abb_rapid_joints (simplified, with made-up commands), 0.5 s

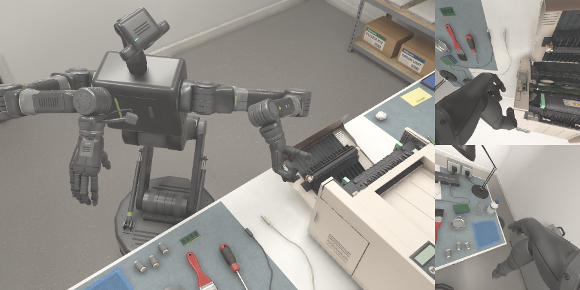R joints 125 13 -80 91 -98 98 -103, 474 27 386, 0 0 -100, 100 0 0, 96, tips 15 -12 123, 21 106 124, 4 106 125, -13 107 122, -28 104 102. L joints -52 68 92 137 62 -104 -81, 268 574 287, 29 92 -25, -34 35 87, 26, tips 16 -19 107, 16 -75 108, 6 -43 74, -10 -40 66, -21 -39 59. Torso joints 222. Camera 1076 442 1264, -66 -11 -74, -16 99 0
T_ROB_R: MoveAbsJ [125.3,12.9,-80.1,90.7,-97.7,98.1,-103.5], v10, fine, tool0;
T_ROB_R: g_MoveTo 96.0;
T_ROB_R: Set_thumb [14.9,-12.0,123.1];
T_ROB_R: Set_index [21.1,105.6,124.2];
T_ROB_R: Set_middle [3.9,106.3,125.3];
T_ROB_R: Set_ring [-12.6,106.7,121.6];
T_ROB_R: Set_little [-28.2,104.3,102.2];
T_ROB_L: MoveAbsJ [-52.0,67.8,91.5,137.0,61.7,-104.3,-81.0], v10, fine, tool0;
T_ROB_L: g_MoveTo 25.5;
T_ROB_L: Set_thumb [16.3,-18.7,106.7];
T_ROB_L: Set_index [16.3,-75.0,107.5];
T_ROB_L: Set_middle [6.1,-43.5,74.1];
T_ROB_L: Set_ring [-10.1,-40.3,65.8];
T_ROB_L: Set_little [-21.1,-39.3,59.3];
Set_torso [221.5];

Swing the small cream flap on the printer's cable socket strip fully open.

T_ROB_R: MoveAbsJ [125.5,12.9,-80.0,90.6,-97.6,98.2,-103.5], v10, fine, tool0;
T_ROB_L: MoveAbsJ [-49.9,55.9,82.4,141.5,48.2,-92.9,-107.5], v100, fine, tool0;
T_ROB_L: g_MoveTo 25.7;
T_ROB_L: Set_thumb [16.1,-19.3,106.3];
T_ROB_L: Set_index [16.2,-75.1,107.5];
T_ROB_L: Set_middle [6.1,-43.5,74.2];
T_ROB_L: Set_little [-21.5,-39.3,59.4];
Set_torso [220.5];
